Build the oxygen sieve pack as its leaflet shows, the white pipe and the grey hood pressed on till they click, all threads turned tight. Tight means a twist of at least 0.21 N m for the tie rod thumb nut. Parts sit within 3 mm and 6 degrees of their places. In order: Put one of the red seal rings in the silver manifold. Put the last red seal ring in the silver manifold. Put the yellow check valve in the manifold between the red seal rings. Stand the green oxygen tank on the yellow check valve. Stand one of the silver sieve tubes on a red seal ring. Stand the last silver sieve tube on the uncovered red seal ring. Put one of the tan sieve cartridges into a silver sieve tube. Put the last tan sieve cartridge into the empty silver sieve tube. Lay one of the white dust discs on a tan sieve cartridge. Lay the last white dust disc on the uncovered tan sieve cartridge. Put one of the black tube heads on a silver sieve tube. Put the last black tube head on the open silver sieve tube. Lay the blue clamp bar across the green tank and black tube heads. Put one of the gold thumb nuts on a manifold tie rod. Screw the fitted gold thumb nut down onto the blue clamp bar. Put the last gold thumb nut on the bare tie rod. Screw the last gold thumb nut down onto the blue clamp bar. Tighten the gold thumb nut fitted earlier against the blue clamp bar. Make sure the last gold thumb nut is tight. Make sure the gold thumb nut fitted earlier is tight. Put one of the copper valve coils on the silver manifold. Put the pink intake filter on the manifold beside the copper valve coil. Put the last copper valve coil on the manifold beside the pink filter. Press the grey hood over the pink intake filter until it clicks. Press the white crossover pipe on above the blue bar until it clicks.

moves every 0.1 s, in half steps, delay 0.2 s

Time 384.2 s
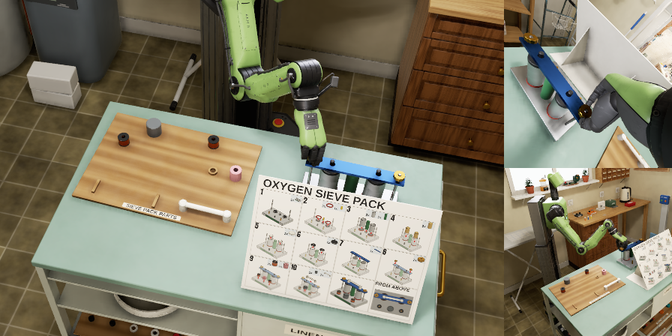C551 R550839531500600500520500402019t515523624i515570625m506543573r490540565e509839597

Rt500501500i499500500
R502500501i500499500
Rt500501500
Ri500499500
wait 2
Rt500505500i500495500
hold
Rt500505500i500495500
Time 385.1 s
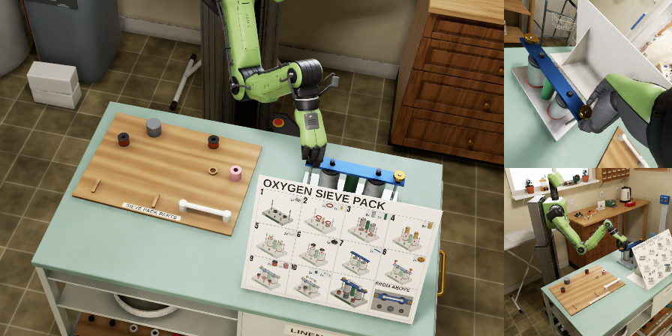C551 R551839531500600500520500402021t515522624i515572625m506543574r490540566e509839597

Rt500499500i500494500
Rt500499500
Rt500505499i500496499
Rt501512498i502490497m500500498r500500498
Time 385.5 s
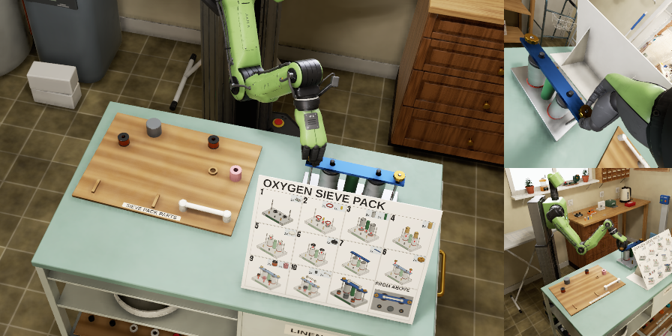C551 R551839531500600500520500402016t515524625i515566626m506543574r490540566e509839597

Rt501518496i502484495m500500497r500500497
Rt501518495i502483494m500500497r500500497
Rt501518495i502482494m500500497r500500497
Rm500500497r500500497
Ri503483495m500500497r500500497
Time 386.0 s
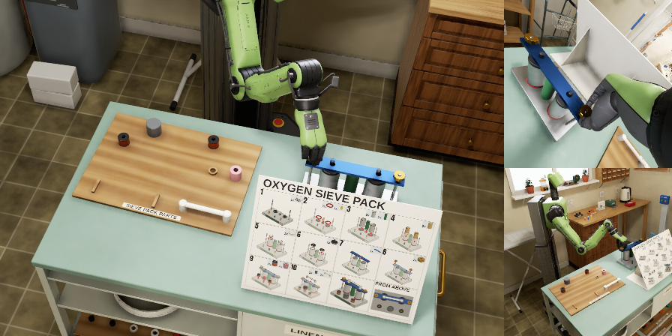C551 R551839531500600500520500402013t515527624i515565625m506544571r490540563e509839597

Rm500500497r500501497
hold
Rm500500497r500501498
hold
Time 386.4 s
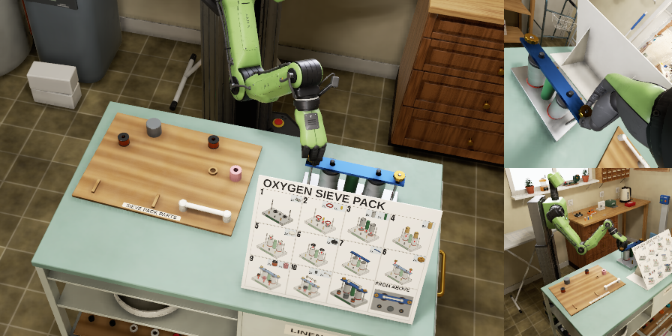C551 R551839531500600500520500402013t515527625i515565625m506544567r490541559e509839597

Rm500500497r500501498
hold
hold
Rm500501499r500501499
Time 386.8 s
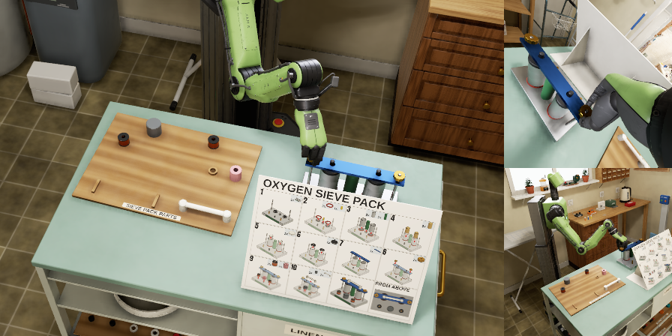C551 R551839531500600500520500402013t515527625i515565625m506544563r490542556e509839597

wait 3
Rt501509498i501491498m500500501r500500501
Rt500496500i500504500m500500502r500499502
Rt498495500i502504500m500499503r500499503
Rt492497500i507502500m500500503
Rt487502500i513498500r500500502
Rt485507500i514494500m500500502
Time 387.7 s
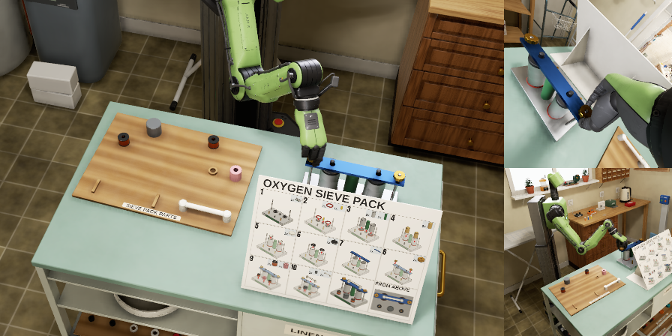C551 R551839531500600500520500402018t514523625i517569625m506544565r490542558e509839597

Rt490509500i509492500r500500501
Rt500511500i501490499m500500502r500500501
Rt510515499i494485496
Rt514517497i491483494r500499501
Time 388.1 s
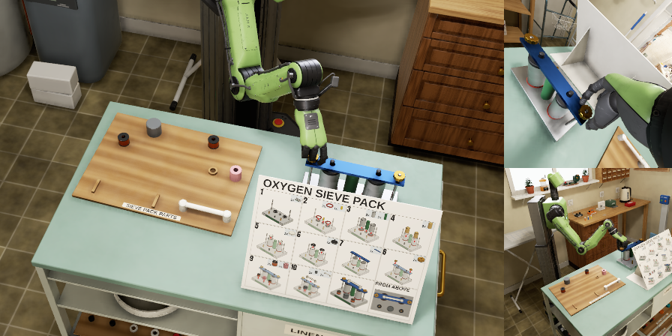C551 R551839531500600500520500402008t498530625i532562626m506544568r490542559e509839597

Rt515511499i491486495
Rt515510499
Rt516511498i492486494m500500501r500500501
Rt516512497i493485494
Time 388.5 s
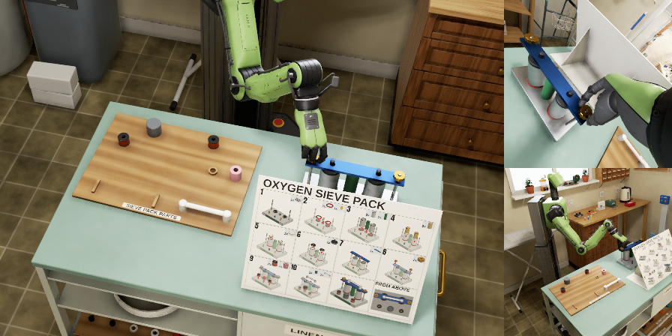C551 R551839531500600500520500402004t501534625i529561626m506544569r490541560e509839597

Rt517514495i493485493
Ri493484493
Rt516516494i493484493
Rt516517495i495483494
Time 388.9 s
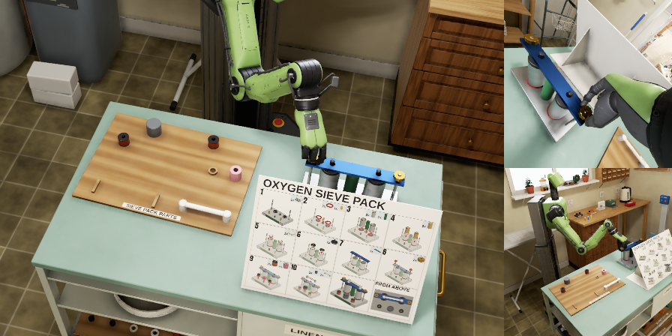C551 R551839531500600500520500402008t504531624i524563626m506544570r490541561e509839597

hold
Rt509516496i501485496
Rt507506498i500494498
Rt508496500i499504500
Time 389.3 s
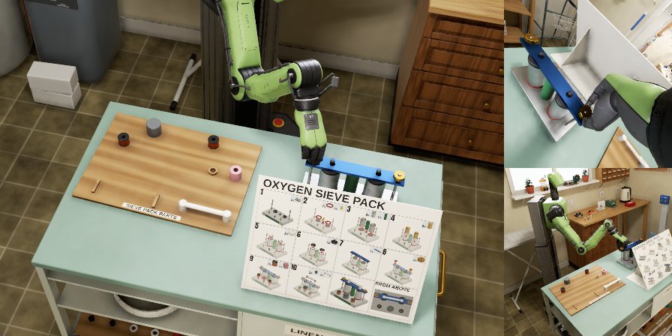C551 R551839531500600500520500402012t510528624i516565626m506544570r490541561e509839597

Rt508494501i499505500
Rt505496500
hold
Rt499499500
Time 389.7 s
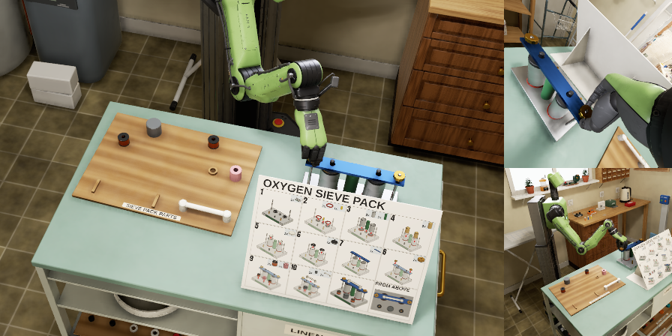C551 R551839532500600500520500402018t517524625i515569626m506544570r490541561e509839597

Rt499500500
Rm500500501r500500501
Rm500499504r500499504
Rr500499505
Rt499497500i500503500m500500503r500499503
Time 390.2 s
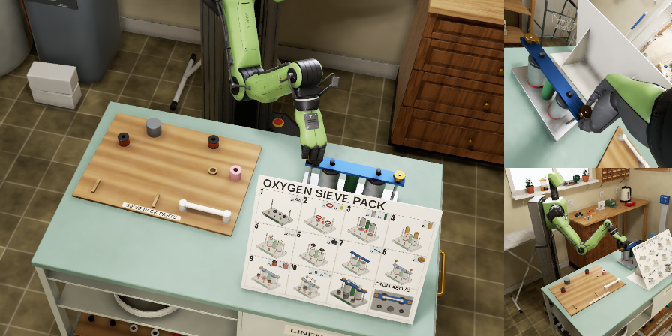C551 R551839531500600500520500402020t516522624i515570626m506544571r490541563e509839597

hold
R500498500
hold
hold
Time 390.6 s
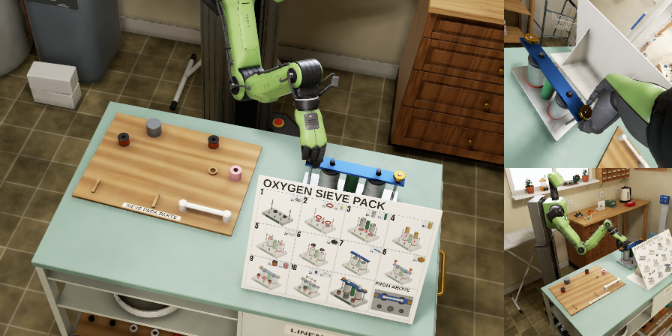C551 R551839531500600500520500402024t515520624i515573626m506544574r490540566e509839597

Rt500502500i500497500
Rt500510500i500489500
Rt501507499i501493499
Rt502521495i503479494m500500498r500500498
Rt501510498i502487497m500500499r500500499
